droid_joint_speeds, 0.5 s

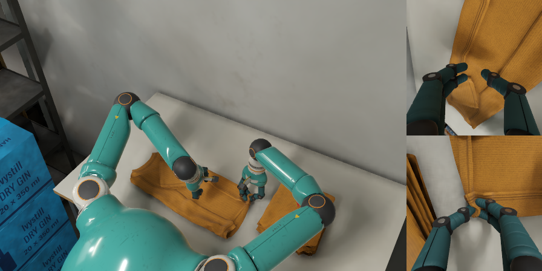R joints 119 51 -83 94 104 -81 -23, 513 -56 28, -9 9 -99, -1 100 9, 0, tips 0 -5 145, 12 10 147, -12 12 145. L joints 130 55 -87 136 -104 93 -48, 429 93 75, 46 14 -88, -81 -34 -48, 24, tips 0 21 146, 12 -20 147, -12 -20 147. Torso joints 352. Camera -362 -589 1327, 55 46 -70, 60 -80 -5

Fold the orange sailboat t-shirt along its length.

[0.00, 0.00, 0.00, 0.00, 0.00, 0.00, 0.00, 1.00, 0.000, 0.000, 0.000, 0.000, 0.000, 0.000, 0.000, 0.000, 0.000, -0.12, 0.13, -0.19, 0.11, -0.60, -0.15, -0.43, 0.81, 0.000, 0.000, 0.000, 0.000, 0.000, 0.000, 0.000, 0.000, 0.000, 0.000]
